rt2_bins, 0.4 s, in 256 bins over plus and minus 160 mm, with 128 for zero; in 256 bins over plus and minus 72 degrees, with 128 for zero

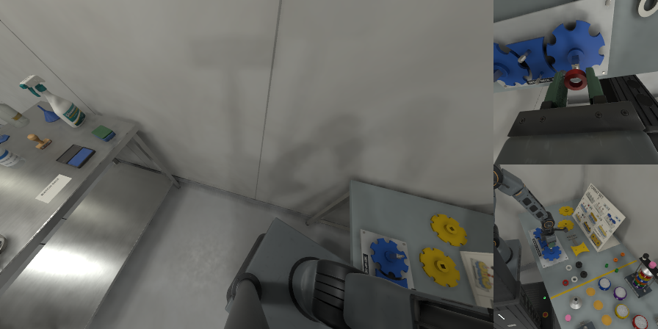R 127 -293 973, 0 0 -100, -96 -28 0, 34. Base. Camera -3 204 1600, 43 28 -86, 55 -84 0

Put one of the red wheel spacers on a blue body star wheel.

0 128 128 115 128 128 128 192 128 128 128
